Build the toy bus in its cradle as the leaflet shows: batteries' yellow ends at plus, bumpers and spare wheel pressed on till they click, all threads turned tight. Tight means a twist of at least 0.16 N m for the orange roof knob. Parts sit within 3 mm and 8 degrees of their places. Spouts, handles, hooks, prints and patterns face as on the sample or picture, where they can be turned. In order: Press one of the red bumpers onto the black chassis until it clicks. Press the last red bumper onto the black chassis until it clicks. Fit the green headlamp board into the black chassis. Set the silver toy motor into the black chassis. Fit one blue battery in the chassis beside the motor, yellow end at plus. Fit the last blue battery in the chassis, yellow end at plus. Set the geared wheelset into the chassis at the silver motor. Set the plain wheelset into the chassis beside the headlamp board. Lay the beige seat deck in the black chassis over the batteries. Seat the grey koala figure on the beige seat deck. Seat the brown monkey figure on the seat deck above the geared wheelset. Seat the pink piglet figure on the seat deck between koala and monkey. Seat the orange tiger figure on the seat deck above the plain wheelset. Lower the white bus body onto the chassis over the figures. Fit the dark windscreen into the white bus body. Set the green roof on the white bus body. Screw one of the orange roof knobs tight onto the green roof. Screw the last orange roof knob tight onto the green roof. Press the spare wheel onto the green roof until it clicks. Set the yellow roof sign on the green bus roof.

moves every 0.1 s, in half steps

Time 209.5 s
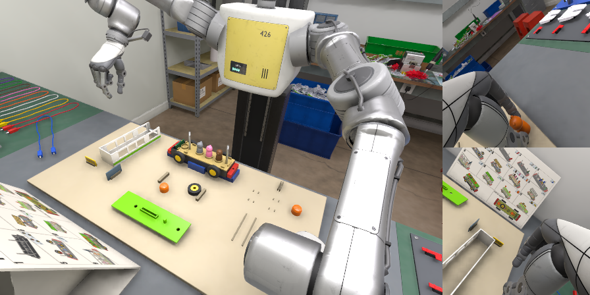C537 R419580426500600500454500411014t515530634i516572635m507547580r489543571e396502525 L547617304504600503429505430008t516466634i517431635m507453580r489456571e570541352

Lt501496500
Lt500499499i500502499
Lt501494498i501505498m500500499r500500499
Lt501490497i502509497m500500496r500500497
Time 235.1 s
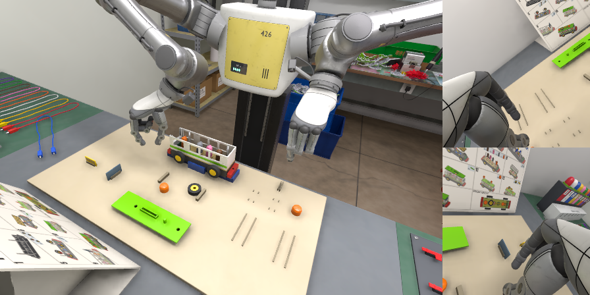C537 R454596383496600499401496487012t515529634i517568635m507547580r489544572e423503432 L548580359500600500546500589012t515470634i516429635m507453580r489457571e641497378

R427526480500552504500t500499500i500501500
R431526480498550504500t500501500i500500501
R435528484498546502500
R441526486500542502500t501505500
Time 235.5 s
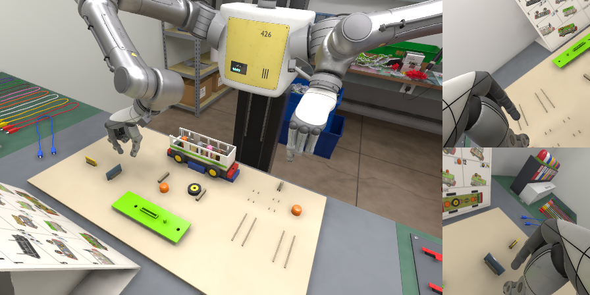C537 R438602378494600501403494525010t515531634i517567636m507547580r489544572e421511430 L548580359500600500546500589012t515470634i516429635m507453580r489457571e641497378

R449524489500536502500t500504499i500496498r500500499
R461524492500526502500t500502500i499500499
R476522495498516502500
R488520499498508502500
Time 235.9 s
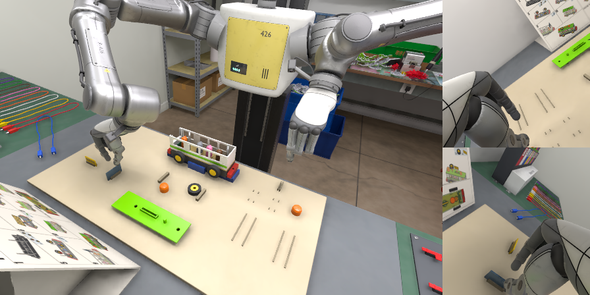C537 R430608376493600503411492545006t516534634i517566635m507547580r489544571e421518428 L547580359500600500546500589012t515470634i516429635m507453580r489457571e641497378

hold
hold
R500498502
hold
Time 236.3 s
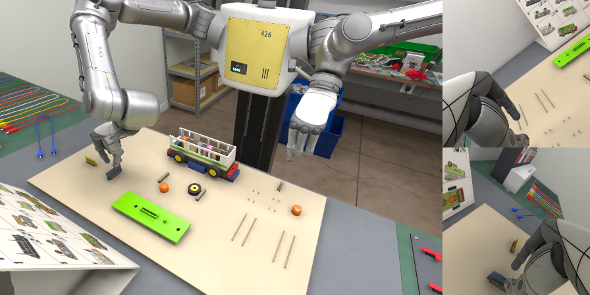C537 R429609376493600503411492546006t516534634i517566635m507547580r489544571e421519428 L548580359500600500546500589012t515470634i516429635m507453580r489457571e641497378

R500504502
R500514502
R498524502
R498526502
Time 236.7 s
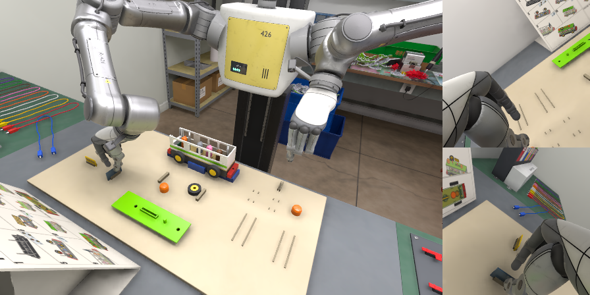C537 R429613376493600503411492546006t516534634i517566635m507547580r489544571e421521427 L548580359500600500546500589012t515470634i516429635m507453580r489457571e641497378

R500520504
R500510504
hold
R500498502
hold
Rt500501500i500499500
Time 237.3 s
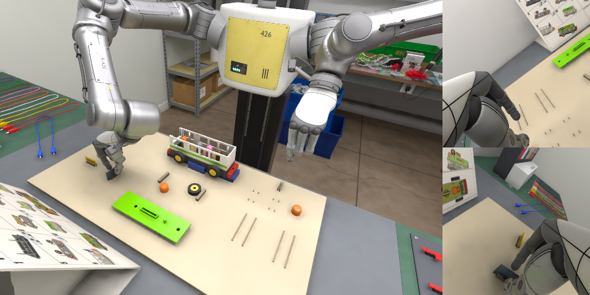C537 R429615376493600503411492546006t516534634i517566635m507547580r489544571e422523427 L548580359500600500546500589012t515470634i516429635m507453580r489457571e641497378

Rt500504500i500497500
hold
Rt500504500i500497500
Rt500504500i500496500
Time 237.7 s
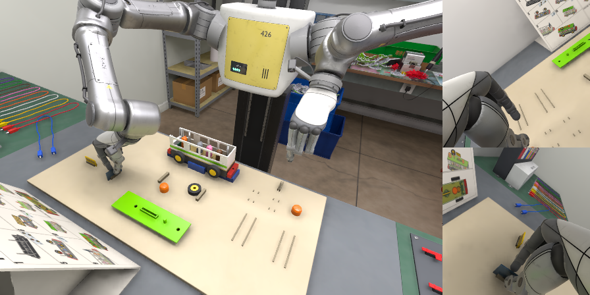C537 R429615376493600503411492546001t516538634i517563635m507547580r489544571e422523427 L548580359500600500546500589012t515470634i516429635m507453580r489457571e641497378

hold
Rt500504500i500496500
Rt501504500i501496500
Ri501496500
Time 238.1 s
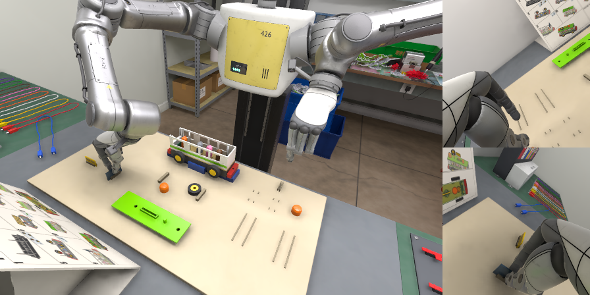C537 R429615376493600503411492546000t517542634i518559636m507547580r489544571e422523427 L548580359500600500546500589012t515470634i516429635m507453580r489457571e641497378

Rt500501500i500499500
Rt500504498i500495498m500500499
Rt501509496i501491496m500500496r500500497
Rt501511496i502490496
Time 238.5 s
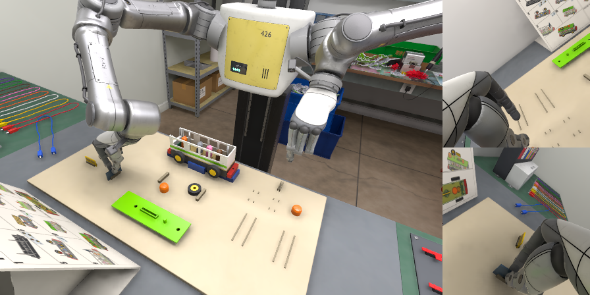C537 R429615376493600503411492546000t517543634i518557635m507547579r489544570e422523427 L548580359500600500546500589012t515470634i516429635m507453580r489457571e641497378

Rt501511496m500500497r500500497
Rt501510497m500500497r500500497
Rt501510497m500500497r500500497
Rt501510497m500500497r500500497
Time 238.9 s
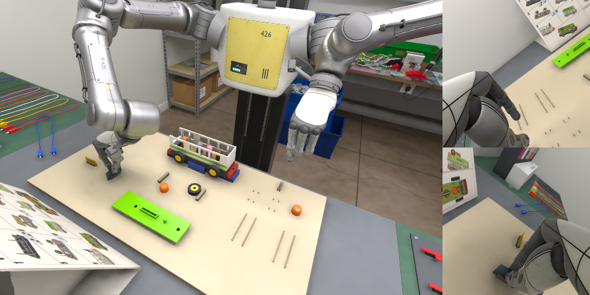C537 R429615376493600503411492546000t517543634i518557635m507547574r489544566e422523427 L548580359500600500546500589012t515470634i516429635m507453580r489457571e641497378

R500492504t501510497m500500497r500501497
R504470506
R517450515t501510496m500500497r500501497
R546444535
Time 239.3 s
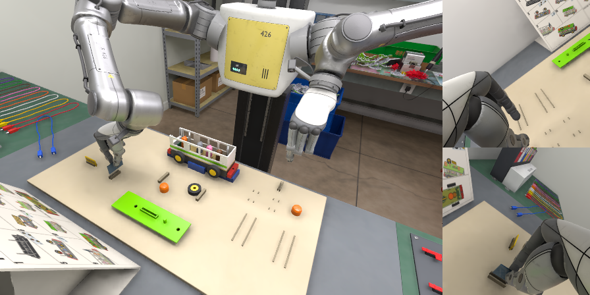C537 R432608378493600503411492546000t517544634i518558635m507547571r489545562e421519428 L547580359500600500546500589012t515470634i516429635m507453580r489457571e641497378

R573446554t501510496m500501497r500501498
R588448563502500500500t501509497e524448497
R592448566e537440490
R592448566e545436489
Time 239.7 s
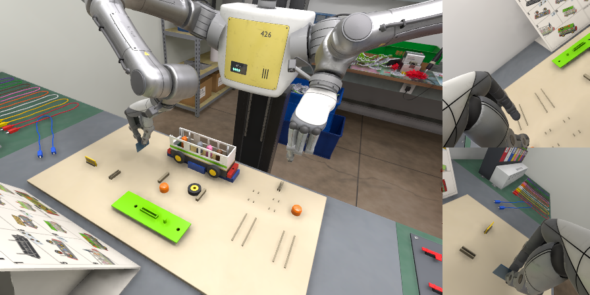C537 R449598389492600502411492545000t517543634i518557635m507548568r489546561e425508428 L548580359500600500546500589012t515470634i516429635m507453580r489457571e641497378

R590450567502500500500e551438489
R586454563e545454489
R576462555504500500500e537474488
R551488539
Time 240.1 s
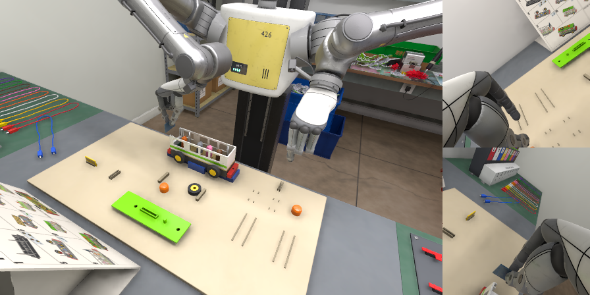C537 R468588403491600503411491544000t517543634i518557635m507548568r489546561e435497426 L548580359500600500546500589012t515470634i516429635m507453580r489457571e641497378

R527510522
R511512511
hold
hold
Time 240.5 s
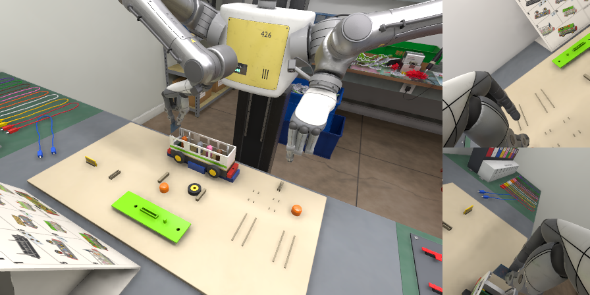C537 R471590405492600504411491545000t517543634i518557635m507548568r489546561e437498424 L547580359500600500546500589012t515470634i516429635m507453580r489457571e640497378

R502498506492500502500
R502500508482502507500
R502500508479504509500
R502500508481504509500
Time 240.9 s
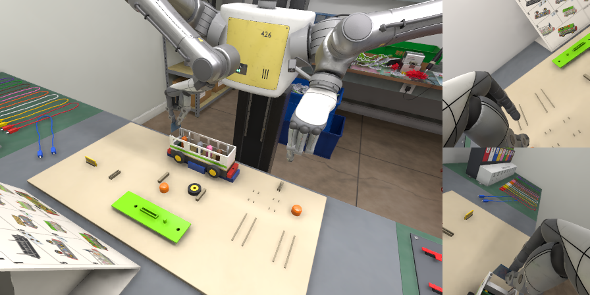C537 R471591405487599492412492547000t517543634i518557635m507548568r489546561e439496424 L548580359500600500546500589012t515470634i516429635m507453580r489457571e641497378

R500502506488502505500
R500506504496500502500
R496506504
R496504504
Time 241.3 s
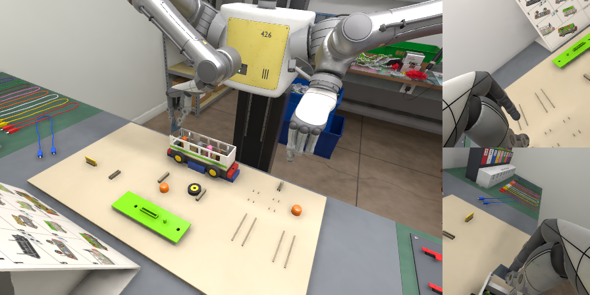C537 R471592405485598489413492548000t517543634i518557635m507548568r489546561e440496423 L548580359500600500546500589012t515470634i516429635m507453580r489457571e641497378

R502502504
R506502502
R504502502498500500500
R498502504
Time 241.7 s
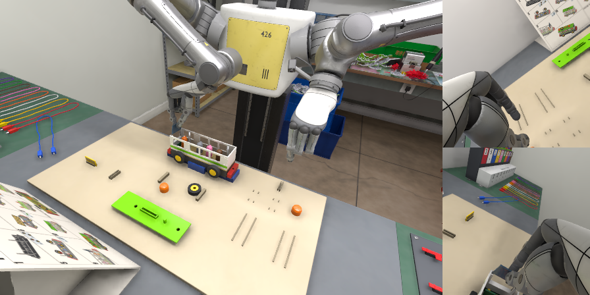C537 R472593405484598488413492548000t517543634i518557635m507548568r489546561e441497423 L548580359500600500546500589012t515470634i516429635m507453580r489457571e641497378

R497502508502500498500
R498502508504500498500
R500502504506500498500
R498502500506500496500
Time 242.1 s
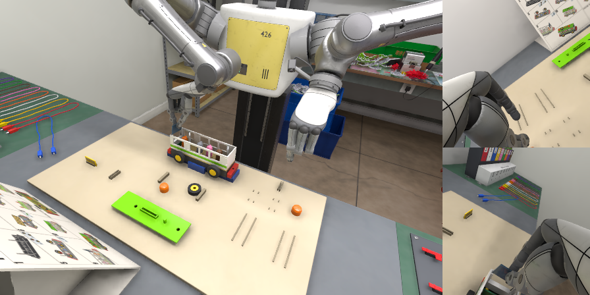C537 R472593406486599492412492548000t517543634i518557635m507548568r489546561e440498423 L548580359500600500546500589012t515470634i516429635m507453580r489457571e641497378

R496500500506506496500
R496500500504512498500
R498500500504502498500
R500500500502488498500
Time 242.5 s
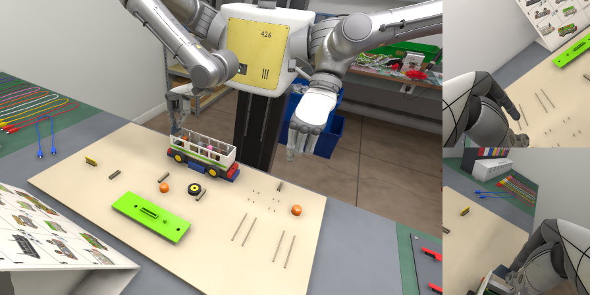C537 R471594406488599495413492549000t517543634i518557635m507548568r489546561e438499423 L547580359500600500546500589012t515470634i516429635m507453580r489457571e641497378

R502500502502482500500
R502500502504484500500
R498500498508498496500
R494502494514510493500
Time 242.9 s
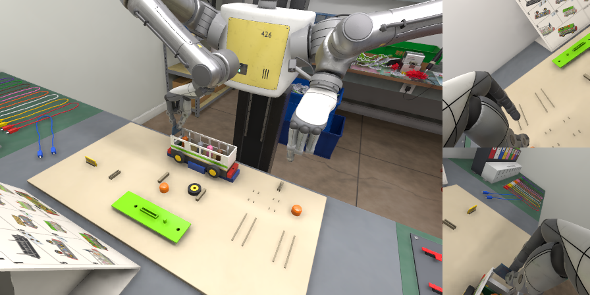C537 R471594405490600499410492544000t517543634i518557635m507548568r489546561e438499423 L548580359500600500546500589012t515470634i516429635m507453580r489457571e641497378

R494502496510510495500
hold
hold
L500498504
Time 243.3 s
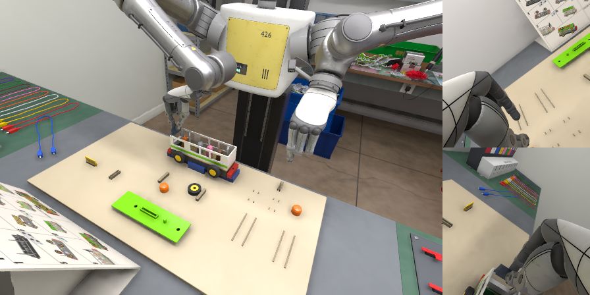C537 R471594405492600503412492546000t517543634i518557635m507548568r489546561e437501423 L548580359500600500546500589012t515470634i516429635m507453580r489457571e641497378

hold
hold
R498508502500500498500
R498516502
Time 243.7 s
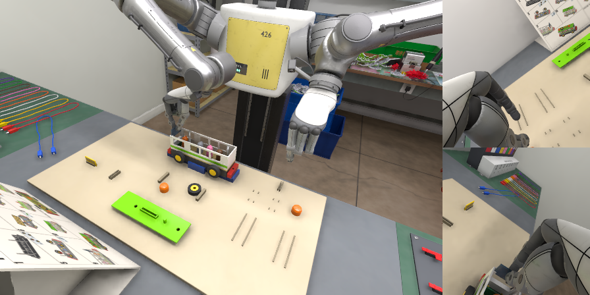C537 R471595405493600503412492546000t517543634i518557635m507548568r489546561e436501423 L547580359500600500546500589012t515470634i516429635m507453580r489457571e640497378

R498520502
R498520502e505510492
R500514502
R500510502
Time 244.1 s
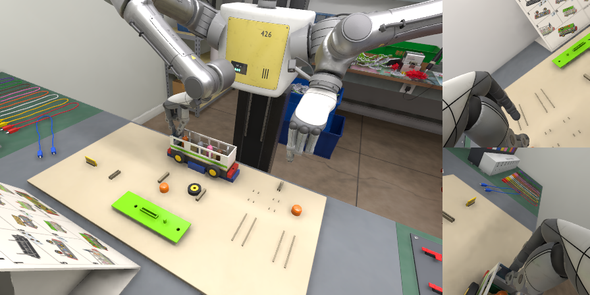C537 R471599405492600503412492546000t517543634i518557635m507548568r489546561e437503422 L548580359500600500546500589012t515470634i516429635m507453580r489457571e640497378

R498504502500500498500
R498500502
hold
hold
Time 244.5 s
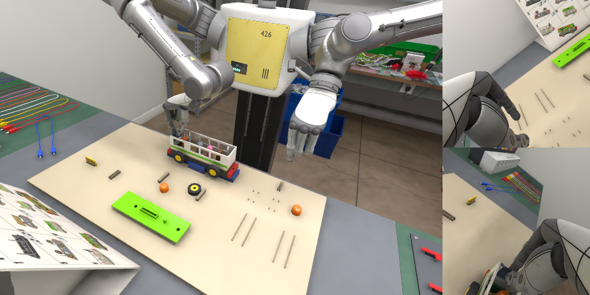C537 R471600405493600503412493546000t517543634i518557635m507548568r489546561e437504422 L547580359500600500546500589012t515470634i516429635m507453580r489457571e640497378

Rt502507498i501493498
Rt500502499i500498499
Rt500499500i500501500
hold
Rt500499500i500501500
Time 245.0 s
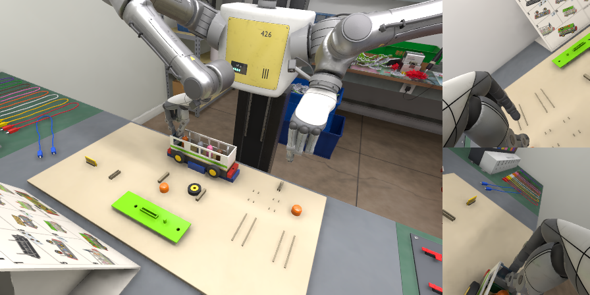C537 R471600404493600503412493546000t517542634i518559635m507548568r489546561e437504422 L547580359500600500546500589012t515470634i516429635m507453580r489457571e640497378

Ri500501500
Rt500497500i500503500
Rt500497500i500504500
Ri499504500m500500502r500499502
Rt500498500r500499505
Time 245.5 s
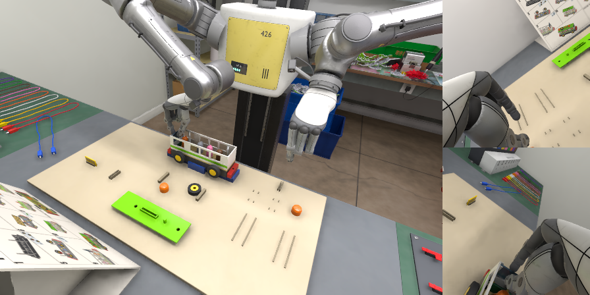C537 R471600404493600503412493546000t517539634i518563635m507548569r489546561e437504422 L547580359500600500546500589012t515470634i516429635m507453580r489457571e640497378

Rt500498500i499502500m500499507r500499506
Rm500499504r500499506
Rm500500503r500499505
Rm500498504r500499504
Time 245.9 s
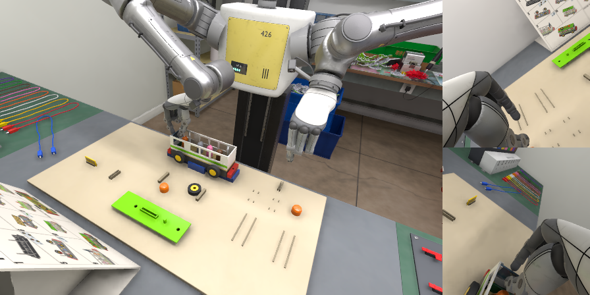C537 R471600404493600503412493546003t516537634i517565635m507547574r489544569e437504422 L547580359500600500546500589012t515470634i516429635m507453580r489457571e640497378

R498496502
R498480502m500499504
R500464504
R500456504
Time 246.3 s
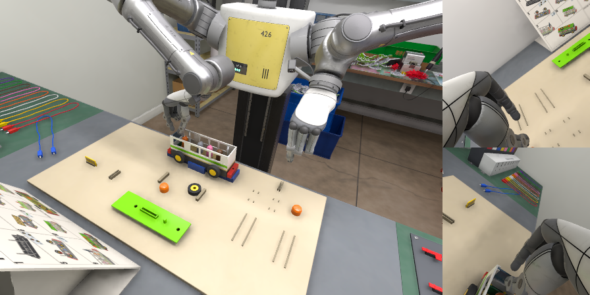C537 R471597404493600503412493546002t516537634i517565635m507545578r489544571e436501423 L547580359500600500546500589012t515470634i516429635m507453580r489457571e640497378

R500454502m500501501
R500454502m500501501
R498460502m500501501
R498476504
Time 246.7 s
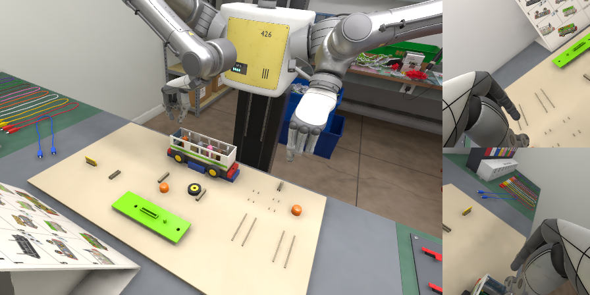C537 R471587405493600503412493546002t516537634i517565635m507547580r489544571e435496426 L548580359500600500546500589012t515470634i516429635m507453580r489457571e640497378

hold
R500498502
hold
Li500499500
Lt499505501i499494501
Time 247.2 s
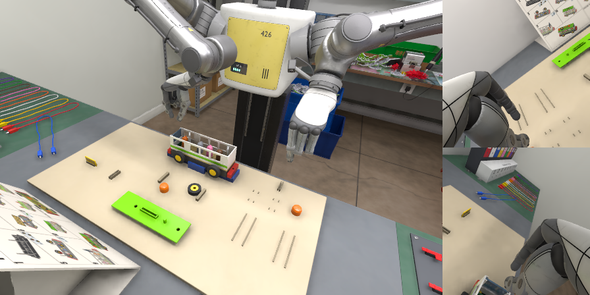C537 R471586405493600503412493546003t516537634i517565635m507547580r489544571e435495427 L547580359500600500546500589013t515470634i516428635m507453580r489457571e640497378

Lt497517503i499481503
Lt495530501i500471501
Lt495533498i501467497
Lt497524496
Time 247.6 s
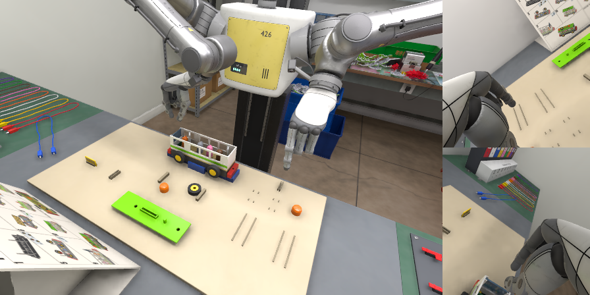C537 R471586405493600503412493546003t516537634i517565635m507547580r489544571e435495427 L547580359500600500546500589063t510503635i516394636m507453580r489457571e640497378

hold
hold
hold
hold
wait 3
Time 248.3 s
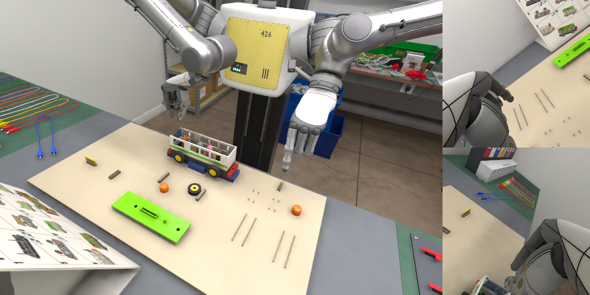C537 R471586405493600503412493546003t516537634i517565635m507547580r489544571e435495427 L547580359500600500546500589073t509510633i517388634m507453580r489457571e640497378

R483494509500480500500 L482504499t501494501i500507501
R465490516500460498500 L464510494500498500500t502491501i500510501
R445486523500440496500e453468555 L445514491t502489501i500512501
R430482530500424496500e435462580 L433518490498498500500t502489500i500511500e417492455
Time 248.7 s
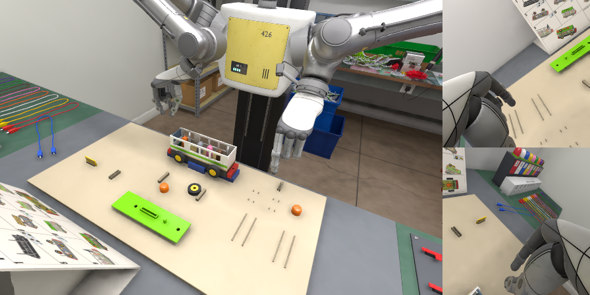C537 R462584408495600501401495513003t516537634i517565635m507547580r489544571e429491434 L539583357500600500546500589057t510500634i517400635m507453580r489457571e632496372

R424480533500414496500e419464609 L425522489498498502500t502490498i500511496e405496454
R422478535500408496500e406474640 L419524487498498502500t502490495i499510493
R422478535502408498500e398488671 L417524485498498502500t503490492i500510491
R422478533502410498500e402510700 L415524485496496500500t502490490i500509492
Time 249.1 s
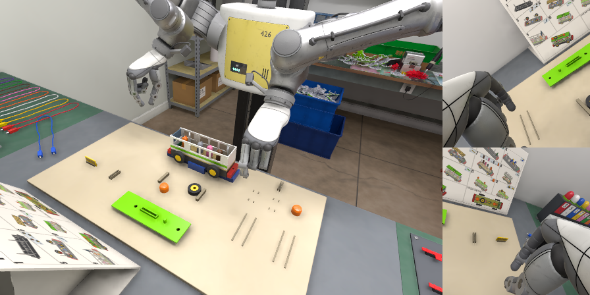C537 R446580414498600499415498447003t516537634i517565635m507547580r489544571e409485464 L521588353499600499544501590035t513485627i516415627m507453580r489457571e611496363

R426480531502414498500e419530715 L415526485t502490493i501510495
R432484528502422498500e444546702 L415526483496498502500t502491497i501510498
R451500521500444498500e470544638 L417526483t501493500i501510500
R473516512500468498500 L417526481498498502500t501495500
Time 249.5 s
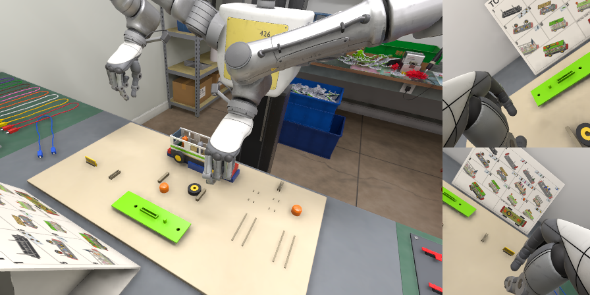C537 R434578419499600500449499414003t516537634i517565635m507547580r489544571e397492503 L504594351500600498542502591020t515476623i517426624m507453580r489457571e590501357

R490514503500486500500 L419528479498496502500i501505500
L419528479t501496500i501505500
L417524481496498504500t501496500
L417524483496498504500t501495500i500502500
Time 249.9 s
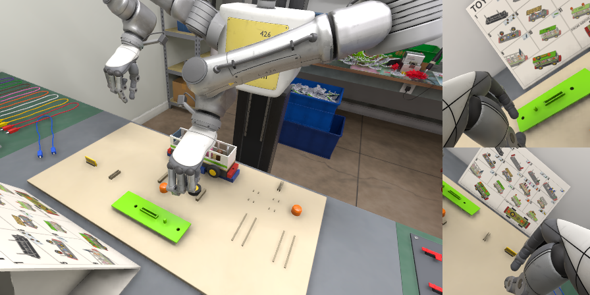C537 R432580419499600500454499411003t516537634i517565635m507547580r489544571e396494507 L483601346499600497540503592012t516471622i519432624m507453580r489457571e572507356

L421524485496498502500t501495500
L425524485496498502500t500498499i500502499
L435524484498498502500t500496499i500505498m500500498r500500498
L447524485498498502500t500498500i499500500m500500501r499500500
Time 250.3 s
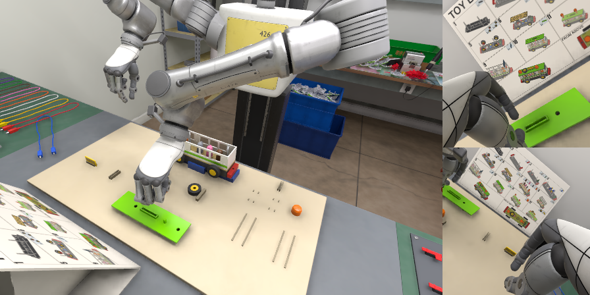C537 R432580419499600500454499411003t516537634i517565635m507547580r489544571e396494507 L467607342499600496539504592006t517466622i519435623m507453579r489457570e556515358

L467524492i500499501m500500501r500500501
L486524497r500500501
L498512498
L502502500
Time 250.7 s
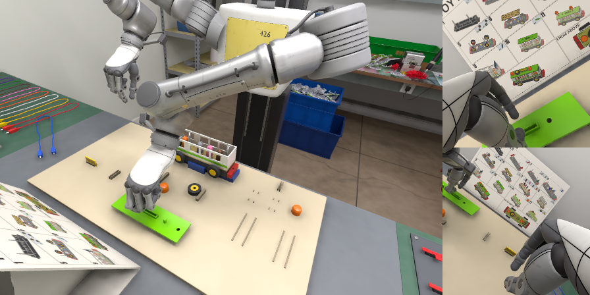C537 R432580419499600500454499411003t516537634i517565635m507547580r489544571e396494507 L463611341498600495538505592006t517466622i519433624m507453580r489457571e551520359

hold
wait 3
R506498500 L506498498
hold
hold
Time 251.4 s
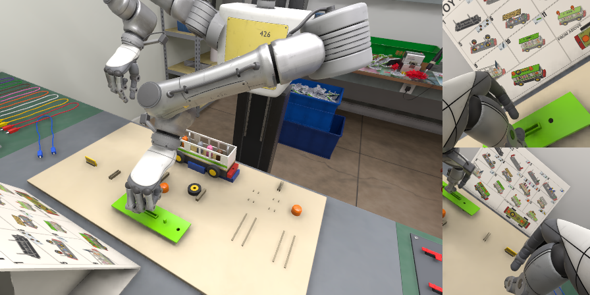C537 R432580419499600500454499411003t516537634i517565635m507547580r489544571e396494506 L464611341498600495538505592006t517466622i519433624m507453580r489457571e552520358

hold
hold
L502508502
L502520502
